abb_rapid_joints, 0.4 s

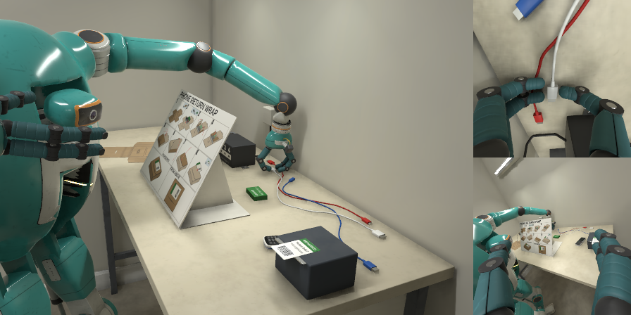R joints 22 42 39 109 -57 94 -112, 364 -309 360, 26 96 -9, 92 -28 -27, 126, tips 0 -75 146, 12 74 147, -12 74 147. L joints 76 67 -97 54 106 -69 36, 486 530 3, -14 9 -99, -81 -59 6, 19, tips 0 18 129, 12 -18 131, -12 -18 131. Torso joints 482. Base. Camera 753 -762 497, -28 90 -32, 95 30 1
T_ROB_R: MoveAbsJ [22.2,42.0,39.5,108.7,-56.8,94.3,-112.1], vmax, fine, tool0;
T_ROB_R: g_MoveTo 126.1;
T_ROB_R: Set_thumb [0.0,-74.9,145.6];
T_ROB_R: Set_index [11.5,73.6,146.7];
T_ROB_R: Set_middle [-11.5,73.6,146.7];
T_ROB_L: MoveAbsJ [76.2,66.6,-97.3,53.8,105.8,-69.2,36.3], vmax, fine, tool0;
T_ROB_L: g_MoveTo 19.1;
T_ROB_L: Set_thumb [0.0,18.2,129.1];
T_ROB_L: Set_index [11.5,-18.0,130.7];
T_ROB_L: Set_middle [-11.5,-17.9,130.7];
Set_torso [481.6];
Set_base [0.0,0.0,0.0];

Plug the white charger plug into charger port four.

T_ROB_L: MoveAbsJ [76.2,66.4,-97.4,53.7,105.9,-69.4,36.2], vmax, fine, tool0;
T_ROB_L: g_MoveTo 7.9;
T_ROB_L: Set_thumb [0.0,12.7,129.6];
T_ROB_L: Set_index [11.5,-11.9,130.9];
T_ROB_L: Set_middle [-11.5,-11.2,130.7];
Set_base [-0.1,0.1,0.0];
